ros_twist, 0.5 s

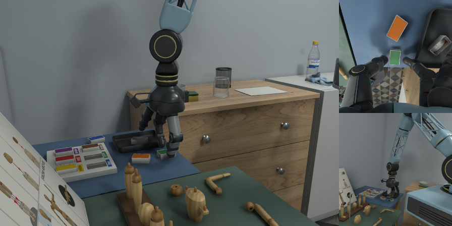R 619 -79 36, 3 -5 -100, 48 -87 5, 39, tips 0 -32 176, 30 124 157, 0 30 178, -30 124 157. Base. Camera 540 679 349, 9 -96 -28, -100 -9 -1

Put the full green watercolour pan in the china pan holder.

twist: {linear: {x: -0.001, y: -0.001, z: -0.013}, angular: {x: 0.00, y: -0.01, z: 0.00}}
gripper: {position: 0.034}
thumb: {thumb_x: 0.000, thumb_y: 0.000, thumb_z: 0.001}
index: {index_x: 0.000, index_y: 0.001, index_z: -0.001}
middle: {middle_x: 0.000, middle_y: -0.001, middle_z: 0.001}
ring: {ring_x: 0.000, ring_y: 0.000, ring_z: -0.001}
cmd_vel: {linear: {x: 0.000, y: 0.000}, angular: {z: 0.000}}
